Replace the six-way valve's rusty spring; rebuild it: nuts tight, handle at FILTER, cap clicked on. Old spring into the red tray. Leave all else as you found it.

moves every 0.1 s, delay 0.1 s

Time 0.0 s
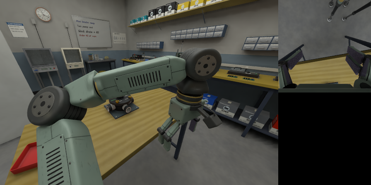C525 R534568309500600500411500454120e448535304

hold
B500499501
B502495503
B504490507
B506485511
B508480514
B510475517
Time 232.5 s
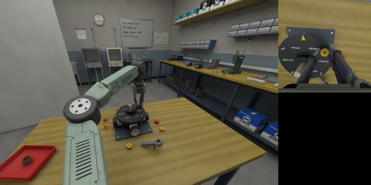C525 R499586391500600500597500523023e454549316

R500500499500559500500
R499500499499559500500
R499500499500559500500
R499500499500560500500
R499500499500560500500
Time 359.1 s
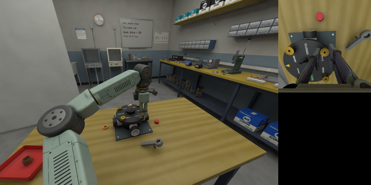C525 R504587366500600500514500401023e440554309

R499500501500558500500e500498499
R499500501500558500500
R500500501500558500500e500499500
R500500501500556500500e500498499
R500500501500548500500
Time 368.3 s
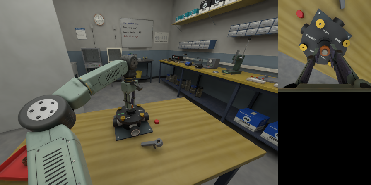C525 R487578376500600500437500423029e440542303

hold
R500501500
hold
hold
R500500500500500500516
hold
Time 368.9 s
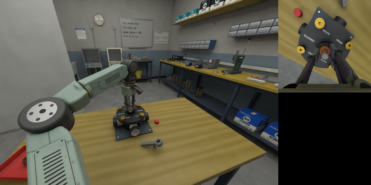C525 R487582376500600500437500423029e439544303

hold
hold
hold
hold
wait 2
R500482500
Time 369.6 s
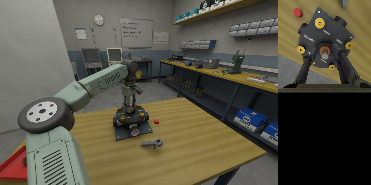C525 R487582376500600500437500423045e439544303

R501465498500500500489
R509463485500497497500
R518476470499494494500
R524487460497491491500
R527494456496490490500e481509488
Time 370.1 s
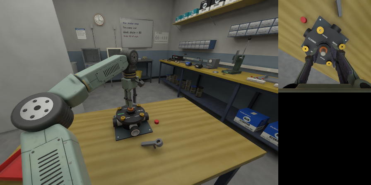C525 R490570370504600499440502420034e440539300

R528499454495489490500e479514489
R528503453495489489500
R527509455495490489500
R526519457494490490500
R522531464493490490500
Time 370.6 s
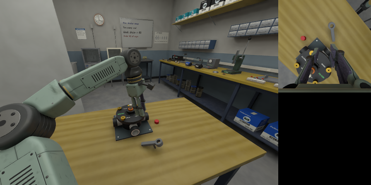C525 R503569350520598496455506411034e429543292

R518540472493490490500
R512545480493490490500
R508545487494491490500e481529490
R504537494495494493500
R501526498497497496500
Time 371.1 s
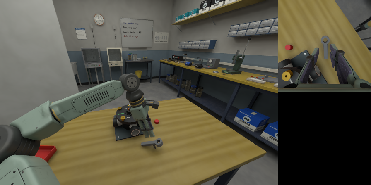C525 R513589334539592491473502404034e419555287

R501514499
hold
R500500500500499500500
hold
hold
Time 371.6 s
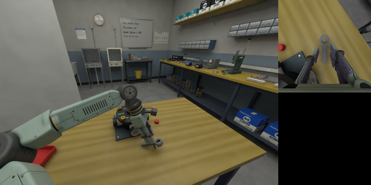C525 R513596334542590490476500403034e417559286

R500506500
R500513500
R500515500500499500500
R500514500
R500512500
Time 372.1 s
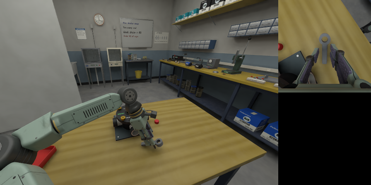C525 R513600333542590490477500403034e416561286

R500513500
R500512500
R500511500
R500506500
hold
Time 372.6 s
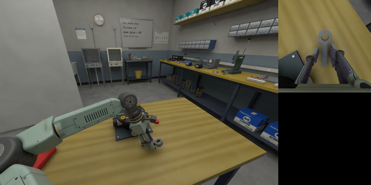C525 R513606334542590490477500403034e416564286

R500500500
R500500500500500500474
hold
hold
hold
hold
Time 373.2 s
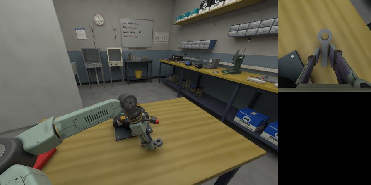C525 R513607334542590490477500403023e415564286

hold
hold
hold
hold
hold
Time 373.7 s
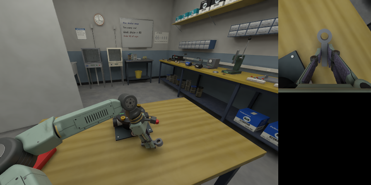C525 R513607334542590490477500403016e415564286

hold
hold
R500497500
R500492500
R499480501500498502500
R498467502499496505500
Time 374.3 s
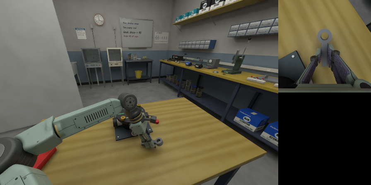C525 R513605334542590490477500403016e416563286

R496456503498493508500
R494450506498491509500e515471506
R489449512498490510500e515482512
R484452517499490510500e516486514
R477458524499490510500
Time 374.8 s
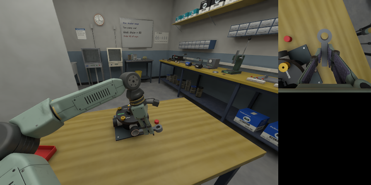C525 R510583336532595493490496401016e422551288

R471466530500490510500
R466478536500489510500
R464490539500489510500
R462497540501489510500
R461501541502489510500
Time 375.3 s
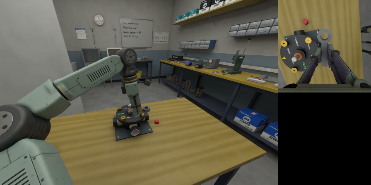C525 R496568352516599496509494401016e430541292

R461504540502489510500
R464507538502490510500
R473510529502493507500
R483511518502497504500
R491509509501499502500
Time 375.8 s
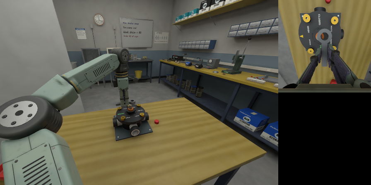C525 R478570370502600499527499404016e435539296

hold
hold
hold
R500503500
R500505500
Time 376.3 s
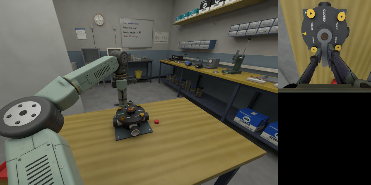C525 R476572373500600500528500404016e435540297

R500507500
R500509500
R500514500
R499519500
R500519500
